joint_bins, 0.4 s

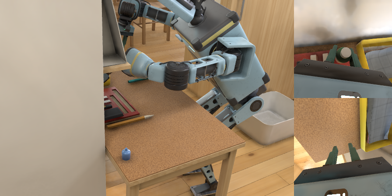R joints 137 42 -81 112 -89 99 -34, 517 -181 129, 21 -2 -98, 95 24 20, 35. L joints 128 29 -92 87 -128 62 63, 735 128 66, 72 -8 -69, -10 -99 1, 36. Torso joints 251. Base. Camera 845 1503 796, -25 -83 -50, -96 26 4

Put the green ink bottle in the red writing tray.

128 128 128 128 128 128 128 80 124 123 127 119 125 124 127 78 128 128 128 128
